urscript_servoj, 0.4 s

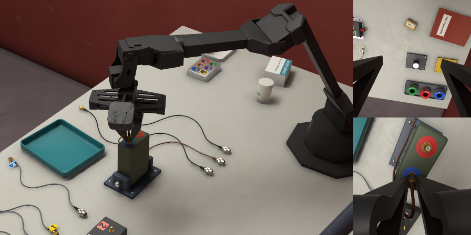R joints 45 34 57 1 90 -69, 420 -103 954, -3 0 -100, -91 -41 2, 8. L joints -2 -1 77 4 106 -2, 397 470 1119, -3 -7 -100, 1 100 -7, 66. Camera -73 715 1734, 34 -72 -60, -88 -47 6
servoj([0.7891, 0.5968, 0.9893, 0.0168, 1.5748, -1.2023]) # right
rq_move(226) # right
servoj([-0.0384, -0.0219, 1.3476, 0.0684, 1.8522, -0.0323]) # left
rq_move(0) # left

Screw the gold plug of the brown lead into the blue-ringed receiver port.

servoj([0.7890, 0.5968, 0.9893, 0.0127, 1.5680, -0.7744]) # right
rq_move(255) # right
